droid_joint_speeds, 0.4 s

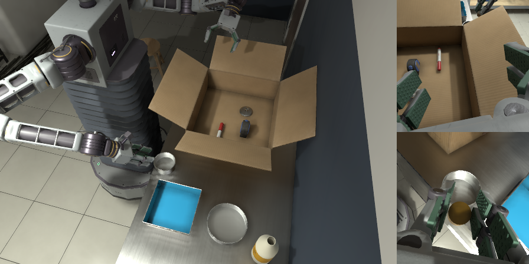R joints 92 127 -110 136 -77 38 -39, 385 -426 1013, 60 39 -70, 56 -83 1, 35. L joints 61 38 -39 95 -69 88 -26, 564 70 1223, -14 -79 -59, -95 -5 30, 112. Torso joints 407. Camera 734 -958 1997, -15 58 -80, 97 25 1

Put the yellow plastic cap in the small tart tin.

[-0.04, -0.14, -0.01, -0.02, -0.12, -0.11, 0.18, 0.77, 0.00, 0.00, 0.00, 0.00, 0.00, 0.00, 0.00, 0.00, 0.000]
